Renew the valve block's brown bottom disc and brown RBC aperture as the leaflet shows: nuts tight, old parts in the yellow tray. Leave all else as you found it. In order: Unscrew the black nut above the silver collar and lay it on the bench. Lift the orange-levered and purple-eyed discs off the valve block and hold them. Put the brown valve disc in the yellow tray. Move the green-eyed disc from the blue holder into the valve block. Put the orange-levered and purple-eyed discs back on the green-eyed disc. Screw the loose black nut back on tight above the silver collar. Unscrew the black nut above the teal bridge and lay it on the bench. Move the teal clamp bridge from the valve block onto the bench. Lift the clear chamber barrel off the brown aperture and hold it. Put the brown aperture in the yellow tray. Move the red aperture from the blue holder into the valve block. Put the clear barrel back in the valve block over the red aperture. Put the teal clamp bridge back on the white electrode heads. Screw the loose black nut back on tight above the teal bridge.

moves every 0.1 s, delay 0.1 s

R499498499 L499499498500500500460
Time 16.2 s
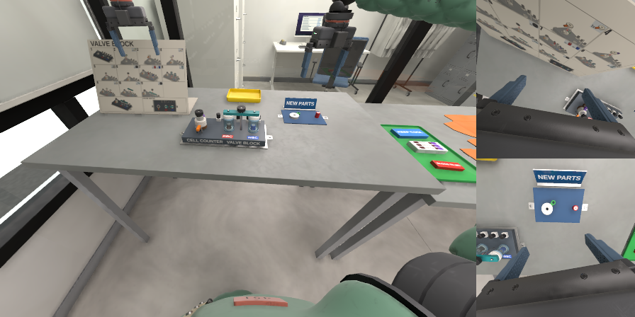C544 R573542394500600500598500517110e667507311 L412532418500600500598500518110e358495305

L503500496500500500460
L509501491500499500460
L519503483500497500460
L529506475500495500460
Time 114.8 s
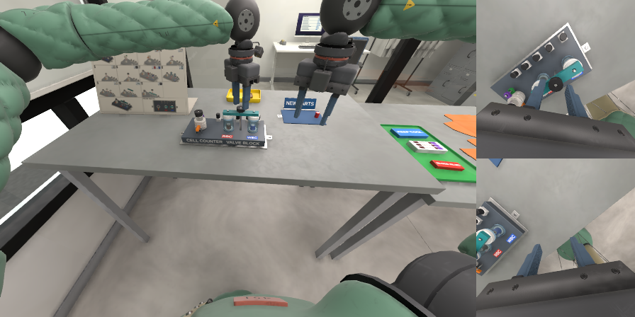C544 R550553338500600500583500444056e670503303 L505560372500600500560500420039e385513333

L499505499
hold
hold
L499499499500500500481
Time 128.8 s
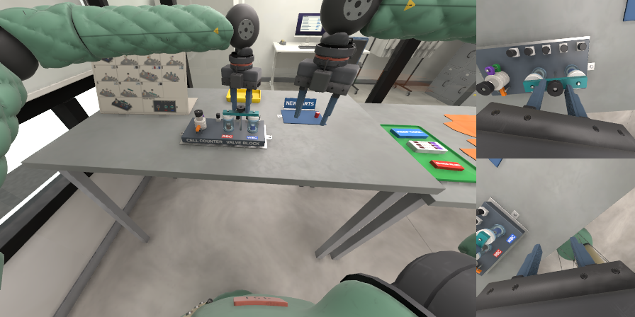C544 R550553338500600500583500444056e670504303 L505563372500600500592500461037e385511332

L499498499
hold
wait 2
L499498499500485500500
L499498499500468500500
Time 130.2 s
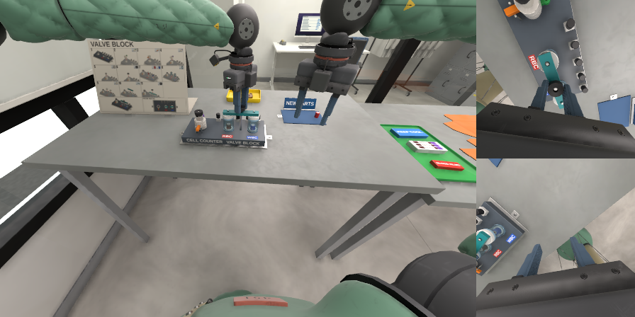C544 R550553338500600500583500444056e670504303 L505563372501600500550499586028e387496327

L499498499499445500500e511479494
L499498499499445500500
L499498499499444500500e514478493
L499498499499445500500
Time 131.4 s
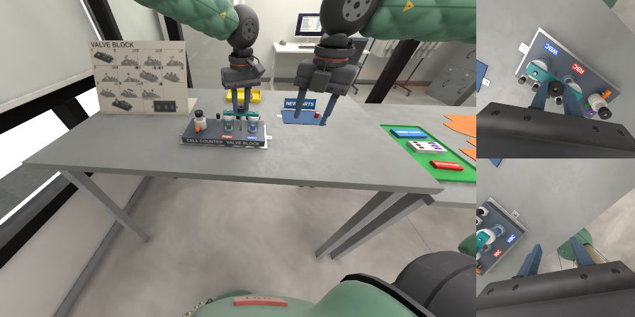C544 R550553339500600500583500444056e670504303 L505563372501600500413501451028e406459308

L499498499500454500500e528480488
L499498499500463500510
L499498499500479500509
L499498499500492500500
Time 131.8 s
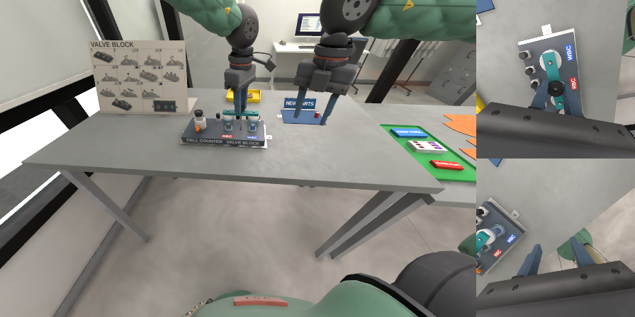C544 R550553339500600500583500444056e670503304 L505563372501600500455501410028e414452303

hold
L499498498500503500500
L500498498500516500500
L500499498500530500500
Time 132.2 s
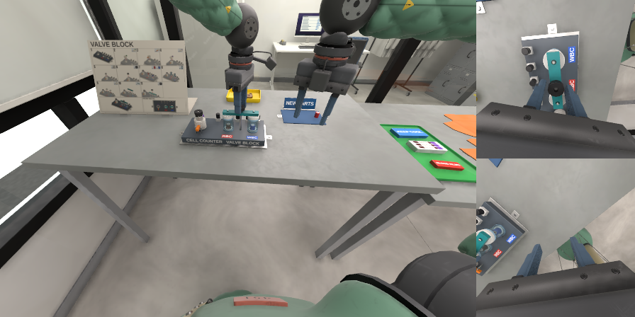C544 R550553339500600500583500444056e670503303 L505563372501600500460500408037e414451302

L499499499500543500500
L499499499500551500500
L499499499500555500500e479532524
L499499499501556500500
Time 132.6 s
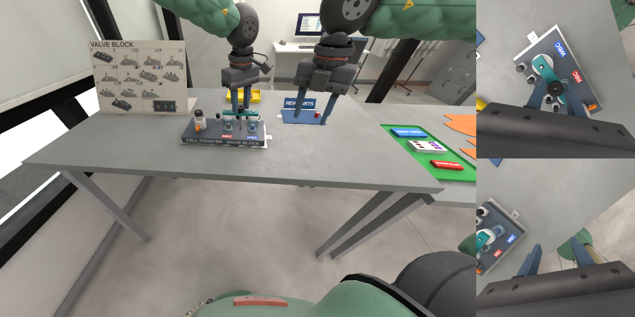C544 R550553339500600500583500444056e670503303 L505563372500600500416500446037e405460309

L500498498501556500500
L499499498500555500500e485533520
L499499499500556500500
L499499499500555500500
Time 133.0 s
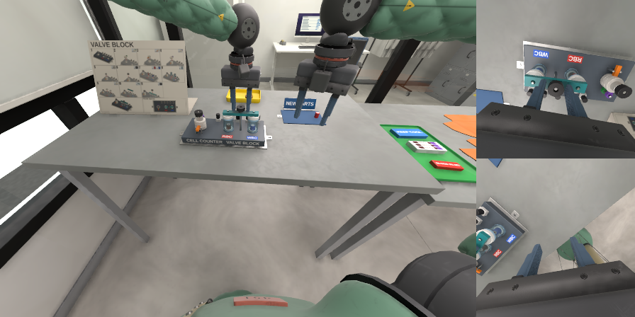C544 R550553338500600500583500444056e670504303 L505563372500600500407500536037e395476318

L499499499500556500500e491530517
L500499499500555500500
L500498499500555500500
L499499499500555500500e494529514
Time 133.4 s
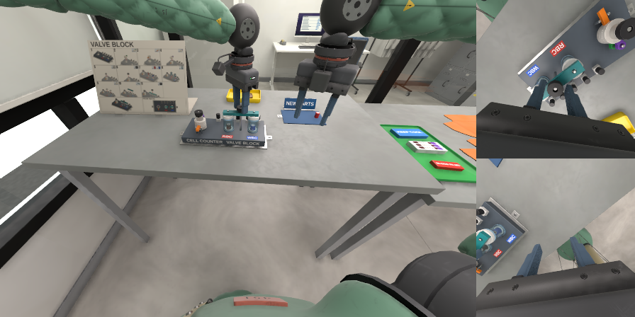C544 R550553338500600500583500444056e670504303 L505563372500600500455500589037e391484322

L499499499500555499500
L500499498500556500500e496526512
L499499498500556500500
L499498498500555500500e498524511
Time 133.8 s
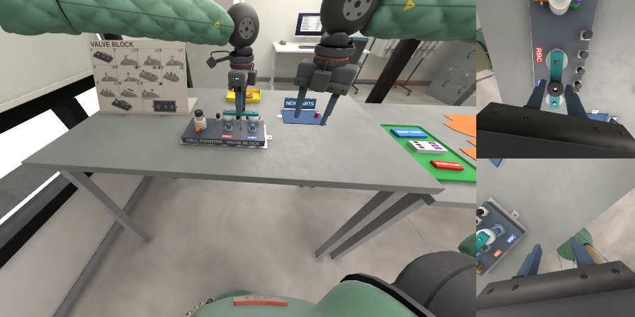C544 R550553338500600500583500444056e670504303 L505563372500600500536500593037e388495326

L499499499500555500500
L499499499500556500500e500524510
L499499499500556500500
L500498499500554500500e501521509
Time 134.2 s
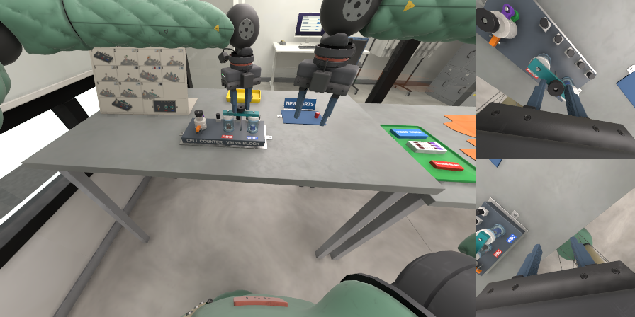C544 R550553338500600500583500444056e670504303 L505563372500600500596500527037e386506331

L499499499500548500500
L499499499500538500500
L499499499500521500500
hold
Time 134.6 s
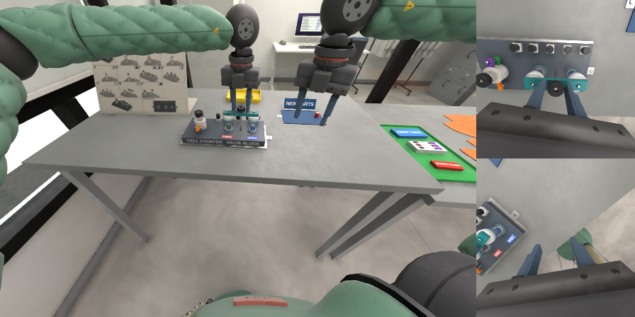C544 R550553338500600500583500444056e670504303 L505563372500600500595500468037e385512332

L500498498501501500500
L500498498501500500483
hold
hold
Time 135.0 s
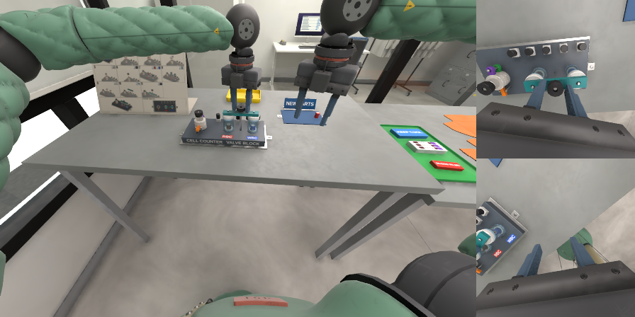C544 R550553338500600500583500444056e670504303 L505563372500600500592500462029e385512333

hold
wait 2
L499499499500486499500e503497500
L499499499500470499500
L499499499500458500500
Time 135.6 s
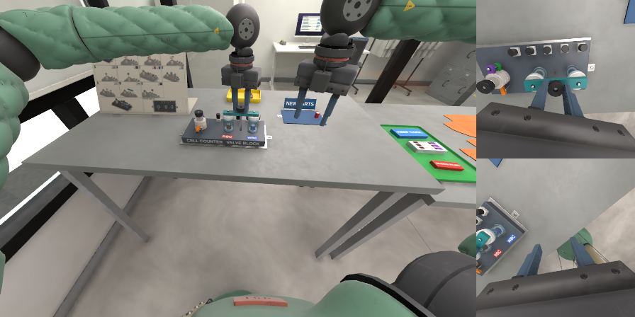C544 R550553338500600500583500444056e670504303 L505563372500600500595500469028e385511332

L499499499500451500500e504488497
L499499499500448499500
L499499499500448500500e505484496
L499499499500446500500
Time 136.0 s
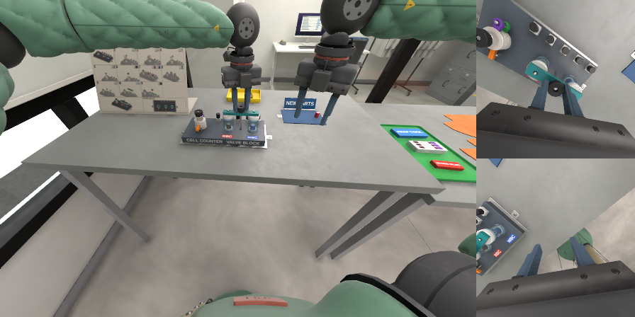C544 R550553338500600500583500444056e670503303 L505563372500600500589500546028e386502329

L499499499500446500500e506483495
L499499499500447500500
L499499499500447500500e507481494
L499499499500447500500
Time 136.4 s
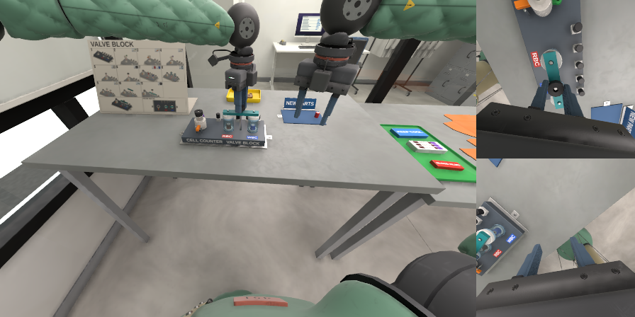C544 R550553338500600500583500444056e670504303 L505563372500600500538500593028e388495327

L499499499500447500500
L499499499500447500500e511480493
L499499499500447500500
L499499499500448500500e512480493
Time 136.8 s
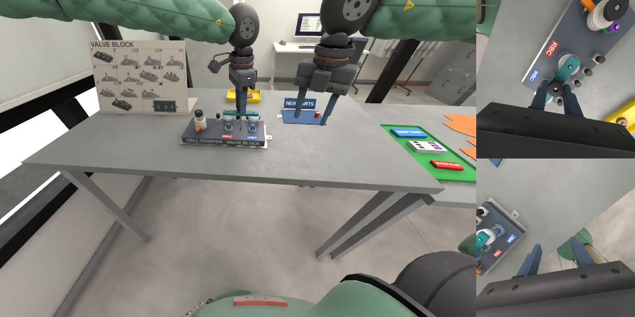C544 R550553338500600500583500444056e670504303 L505563372500600500460500592028e391485323

L499499499500447500500
L499499499500448500500e516478491
L499499499500447500500
L499499499500447500500e519476490
